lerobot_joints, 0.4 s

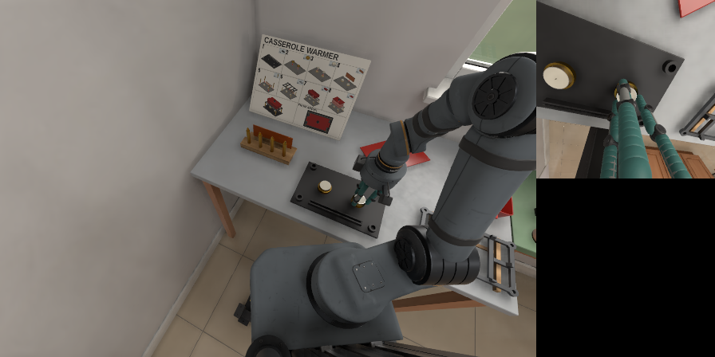R joints 78 -74 17 141 -6 26 -42, 330 -165 844, 0 0 -100, 52 -85 0, 36. Torso joints 700. Base. Head -4 58. Camera 9 164 1519, 53 -4 -85, -7 -100 0
{"j1.pos": 77.6, "j2.pos": -74.5, "j3.pos": 16.7, "j4.pos": 141.1, "j5.pos": -5.8, "j6.pos": 25.8, "j7.pos": -41.5, "grip.pos": 28, "t1.pos": 700.0, "forward.pos": 0.0, "left.pos": 0.0, "turn_left.pos": 0.0, "pan.pos": -4.1, "tilt.pos": 58.1}

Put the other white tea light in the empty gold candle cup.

{"j1.pos": 77.8, "j2.pos": -74.4, "j3.pos": 16.7, "j4.pos": 141.1, "j5.pos": -5.2, "j6.pos": 25.7, "j7.pos": -42.4, "grip.pos": 40, "t1.pos": 699.9, "forward.pos": 0.0, "left.pos": 0.1, "turn_left.pos": 0.0, "pan.pos": -4.1, "tilt.pos": 58.1}
